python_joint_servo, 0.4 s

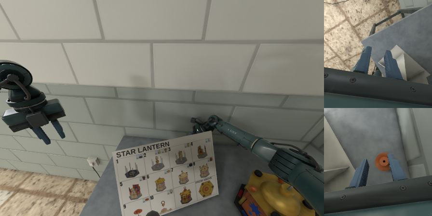R joints 57 35 -65 57 -80 65 -73, 584 -196 77, 11 59 -80, 98 -18 1, 41. L joints 114 69 -100 109 -78 99 -101, 411 336 336, 0 1 -100, 62 -78 0, 28. Torso joints 488. Base. Camera 119 -6 618, 85 -6 -53, -7 -100 0
right.servo_j([0.994, 0.610, -1.127, 0.988, -1.388, 1.130, -1.278])
right.gripper.move(0.041)
left.servo_j([1.989, 1.196, -1.746, 1.895, -1.366, 1.728, -1.767])
left.gripper.move(0.028)
torso.move(0.488)
base.move(0.000, 0.000, 0.000)

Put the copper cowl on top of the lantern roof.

right.servo_j([0.981, 0.591, -1.128, 0.952, -1.388, 1.115, -1.306])
